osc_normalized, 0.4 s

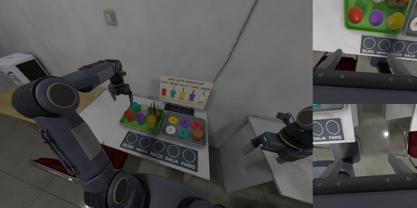R 309 -336 357, 0 0 -100, 0 -100 0, 110. L 469 360 339, 0 0 -100, 0 -100 0, 110. Base. Camera 50 22 789, 69 19 -70, 27 -96 0

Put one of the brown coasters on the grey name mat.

[0.004, 0.012, 0.003, -0.003, 0.002, 0.000, -1.00, 0.004, 0.012, -0.005, -0.003, 0.002, 0.000, -1.00, 0.259, 0.456, -0.032]
